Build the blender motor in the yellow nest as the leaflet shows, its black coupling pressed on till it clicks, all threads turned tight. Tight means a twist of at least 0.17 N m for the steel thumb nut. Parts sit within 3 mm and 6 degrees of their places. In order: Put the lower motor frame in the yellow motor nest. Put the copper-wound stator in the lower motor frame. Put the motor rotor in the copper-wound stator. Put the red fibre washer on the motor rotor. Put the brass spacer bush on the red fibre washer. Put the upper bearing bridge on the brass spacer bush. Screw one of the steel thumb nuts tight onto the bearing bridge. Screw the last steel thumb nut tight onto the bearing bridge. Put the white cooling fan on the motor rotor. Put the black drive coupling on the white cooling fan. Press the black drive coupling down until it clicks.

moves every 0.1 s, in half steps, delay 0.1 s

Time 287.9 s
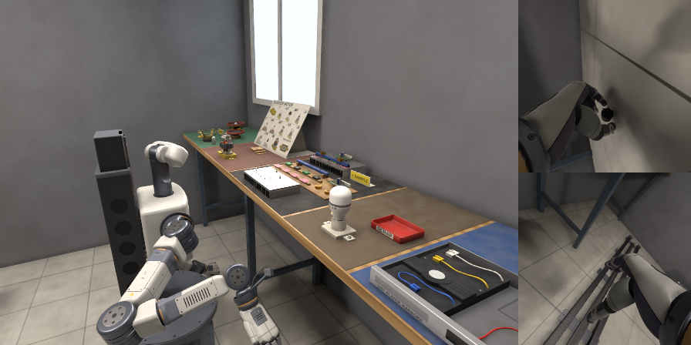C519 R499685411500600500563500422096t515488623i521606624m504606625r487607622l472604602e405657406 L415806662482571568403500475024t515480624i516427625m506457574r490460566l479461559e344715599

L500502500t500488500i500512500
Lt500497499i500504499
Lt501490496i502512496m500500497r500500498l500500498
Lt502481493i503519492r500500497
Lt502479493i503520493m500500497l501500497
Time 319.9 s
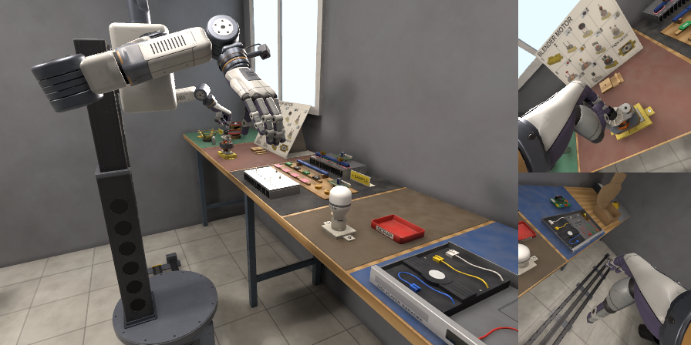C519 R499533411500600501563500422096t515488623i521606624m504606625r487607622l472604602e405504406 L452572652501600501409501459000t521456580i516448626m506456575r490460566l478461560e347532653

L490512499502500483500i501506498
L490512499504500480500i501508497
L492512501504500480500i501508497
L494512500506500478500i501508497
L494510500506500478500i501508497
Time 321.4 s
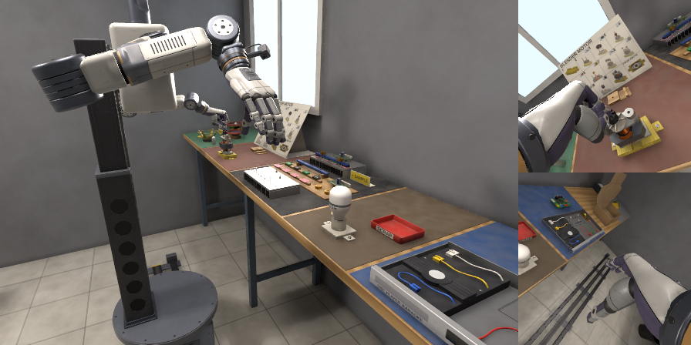C519 R499533411500600500563500422096t515488623i521606624m504606625r487607622l472604602e405504406 L451572653531595508414531460000t521456580i518457623m506456575r490460566l478461560e332536639

Li500502499
Li500502499
Li501504498
hold
Li501504498
L497512500i501505498
L497514500i501510496
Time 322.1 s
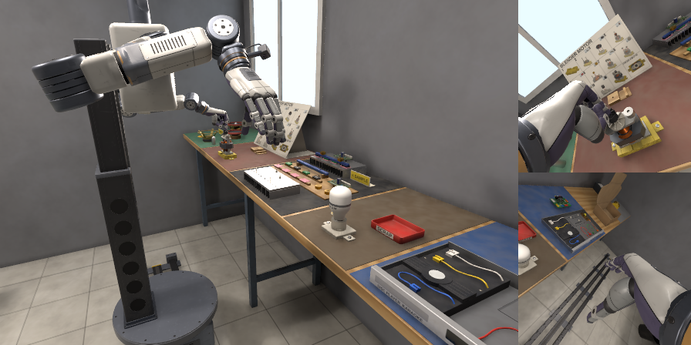C519 R499533411500600500563500422096t515488623i521606624m504606625r487607622l472604602e405504406 L451572653531595508414531460000t521456580i518453624m506456575r490460566l478461560e332537639

L499516502i501506498
L497518503i502508496
Li502510495
hold
L496520499i501508496
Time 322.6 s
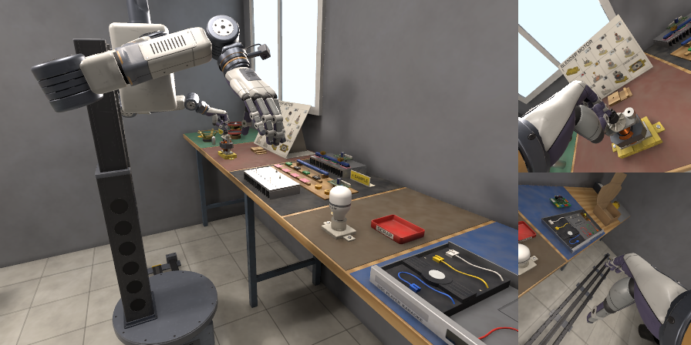C519 R499533411500600501563500422096t515488623i521606624m504606625r487607622l472604602e405504406 L452572653531595508414532460000t521456580i519456623m506456575r490460566l478461560e332537639

Li501508496
hold
hold
Li501510495
Li500507497
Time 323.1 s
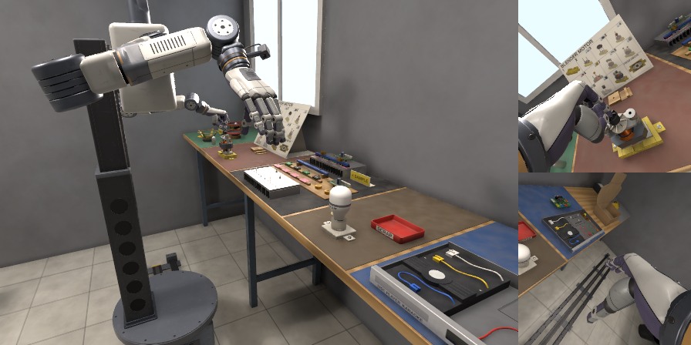C519 R499533411500600500563500422096t515488623i521606624m504606625r487607622l472604602e405504406 L452572653531595508414532460000t521456580i520459621m506456575r490460566l478461560e333537639

hold
Li502506497
Li502507496
L496516502
L500516503i502506497
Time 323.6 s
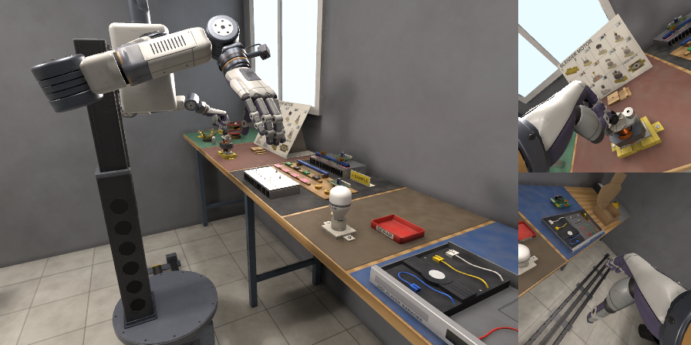C519 R499533411500600501563500422096t515488623i521606624m504606625r487607622l472604602e405504406 L452572653531595508414532460000t521456580i519461621m506456575r490460566l478461560e333537639

L502516504i501504498
L502516504
L500516503i501502499
hold
Li500501500
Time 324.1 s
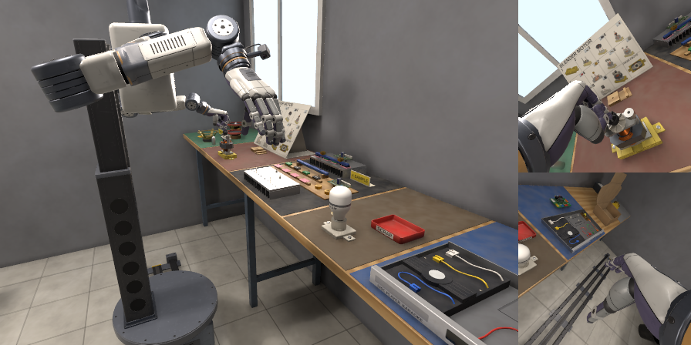C519 R499533411500600501563500422096t515488623i521606624m504606625r487607622l472604602e405504406 L452572653531595508414531460000t521456580i519463620m506456575r490460566l478461560e333537639

Li500499500
Li499499500
L499516504i499498500
Li498498500
Li499498501
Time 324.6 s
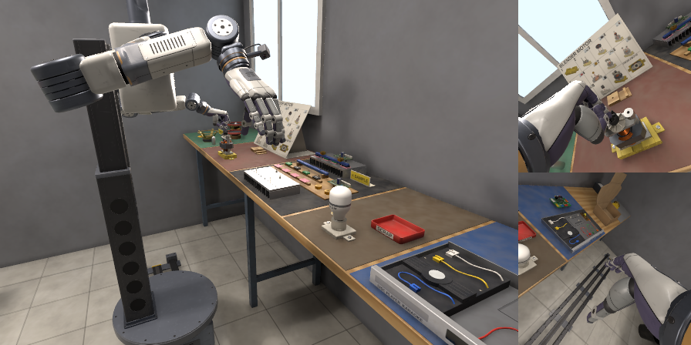C519 R499533411500600501563500422096t515488623i521606624m504606625r487607622l472604602e405504406 L452572653531595508414531460000t521456580i519460621m506456575r490460566l478461560e334537639

Li499499501
hold
hold
hold
L499510502i499499500
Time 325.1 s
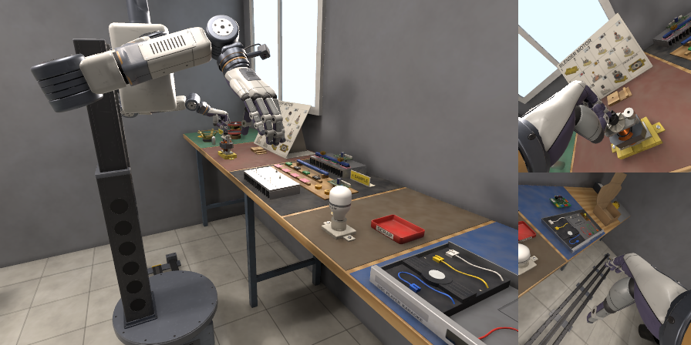C519 R499533411500600501563500422096t515488623i521606624m504606625r487607622l472604602e405504406 L453573653531595508414531460000t521456580i518459622m506456575r490460566l478461560e334537639

L499506502i498498500
L500502503i498497501
L500500503
L500496503
L499494502
L499492502
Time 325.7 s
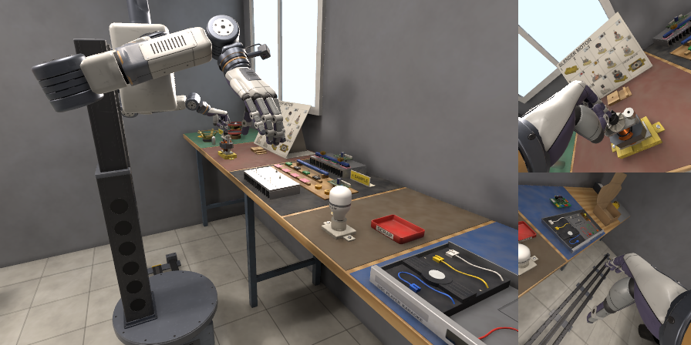C519 R499533411500600500563500422096t515488623i521606624m504606625r487607622l472604602e405504406 L452572653530595507413530460000t521456580i518458622m506456575r490460566l478461560e334537640

L499494502
hold
Li499498501
Li499497501
Li500498501
